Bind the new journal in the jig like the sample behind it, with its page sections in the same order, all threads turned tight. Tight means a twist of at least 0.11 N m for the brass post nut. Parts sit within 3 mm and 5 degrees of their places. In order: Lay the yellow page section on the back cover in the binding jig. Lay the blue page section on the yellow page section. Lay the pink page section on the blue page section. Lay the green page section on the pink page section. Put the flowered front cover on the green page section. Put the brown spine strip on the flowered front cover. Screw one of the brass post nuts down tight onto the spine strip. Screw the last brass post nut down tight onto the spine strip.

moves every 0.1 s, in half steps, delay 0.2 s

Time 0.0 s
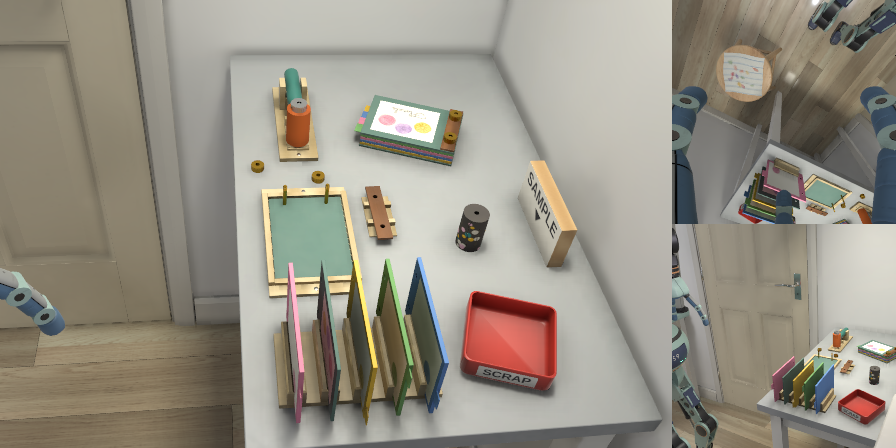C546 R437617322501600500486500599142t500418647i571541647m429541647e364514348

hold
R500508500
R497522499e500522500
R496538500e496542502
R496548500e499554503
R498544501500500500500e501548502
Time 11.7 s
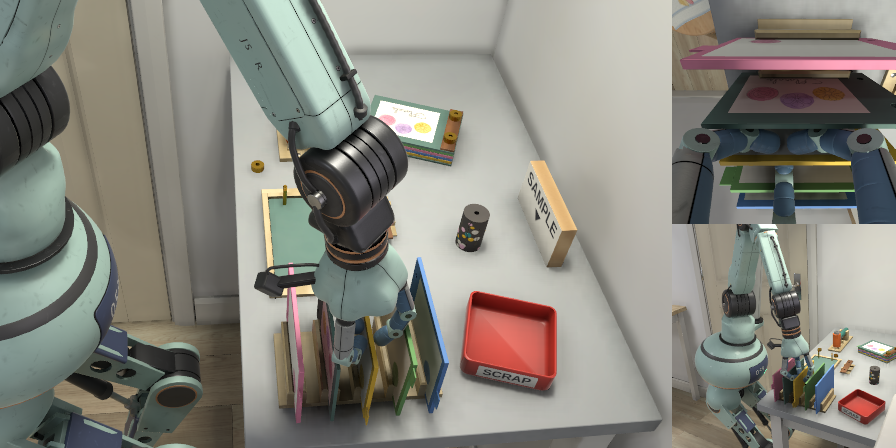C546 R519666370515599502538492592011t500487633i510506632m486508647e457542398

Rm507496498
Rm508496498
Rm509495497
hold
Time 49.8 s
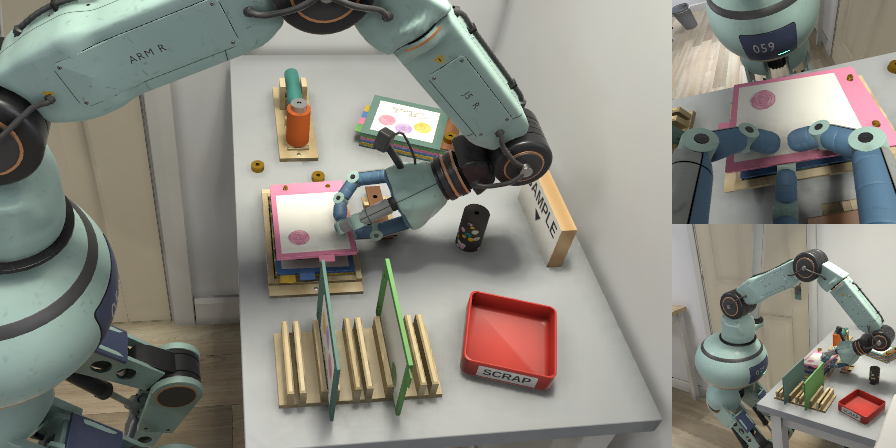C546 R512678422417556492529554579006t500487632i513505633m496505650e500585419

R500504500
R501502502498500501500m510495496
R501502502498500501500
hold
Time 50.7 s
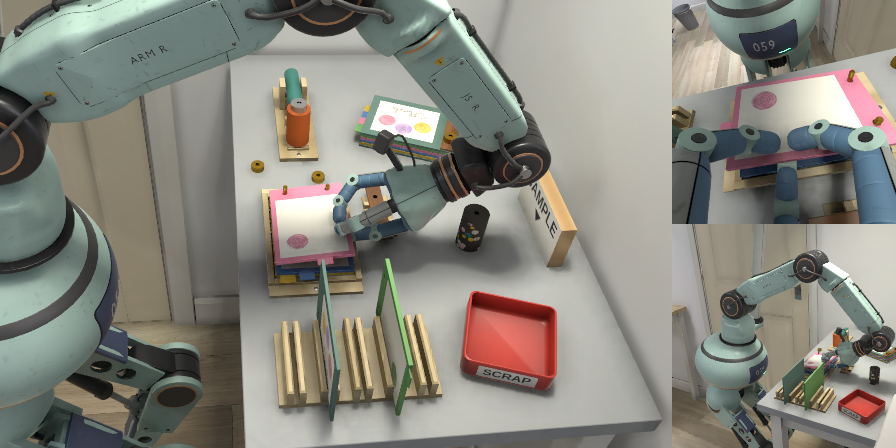C546 R512679422418556491529555578005t500488632i513505633m497506651e501585419

Rm492502500
Rm495503499
Rm498504498
Rm501504499
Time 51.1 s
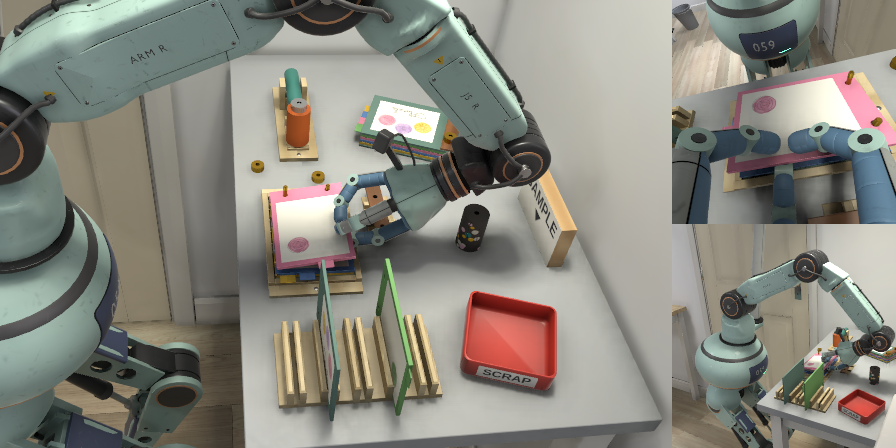C546 R512679422418556491529555578008t500488632i511506633m489506651e501585419

Rm504504501
Rm509501500
Rm511499499
Rm510496499
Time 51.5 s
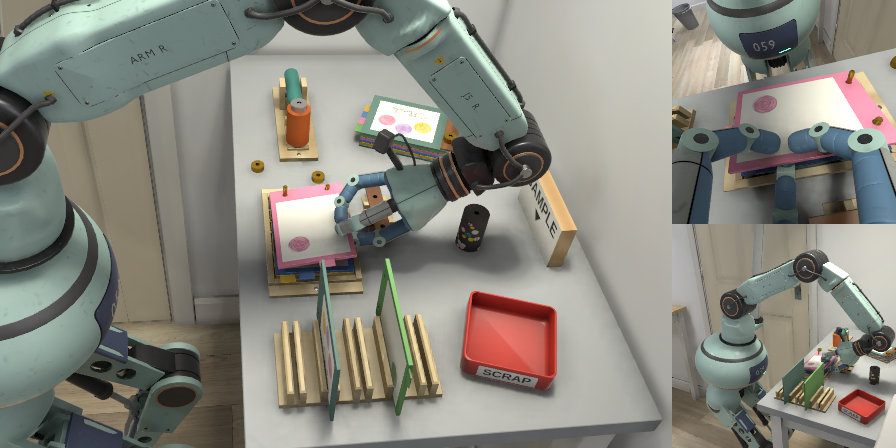C546 R512679422418556491529555578008t500488632i511506633m492508649e501585419

Rm506494499
Rm502492498
R504498500501500497500m498491497
R512498501500500496500m490495500
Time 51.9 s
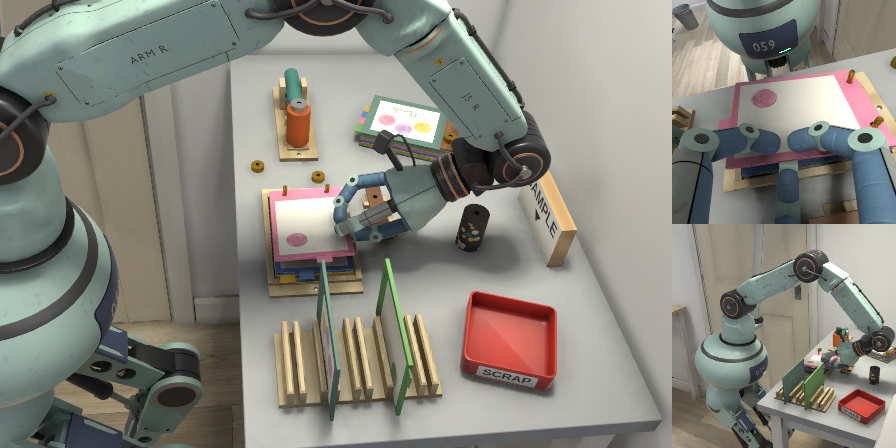C546 R512679422418556491529555578006t500488632i512506633m497507651e501585419

R518496499501500493500m487498500
R524492498501500490500m490503500
R526484497502500487500m499505500
R522476499502500487500m507506500
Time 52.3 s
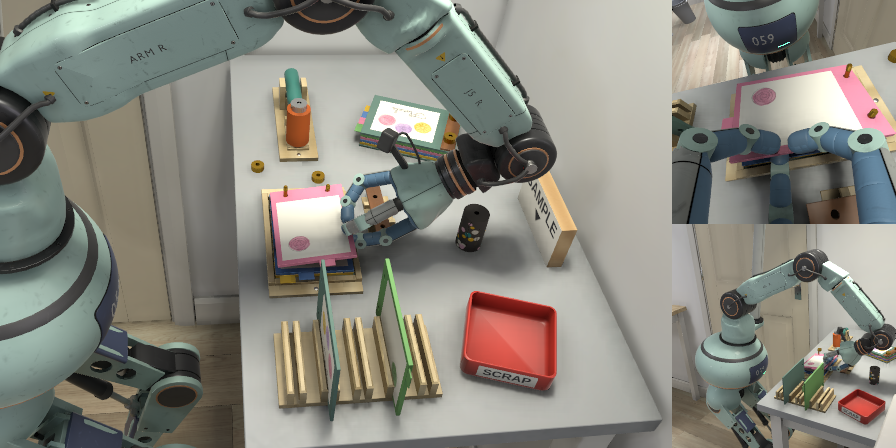C546 R515678422420560492532553578010t500488632i511506633m486502651e500585419

R517466498502500487500m510503499
R514462497501500488500m506500499
R508470498501500493500m500498498
R504482498502500495500m497499498
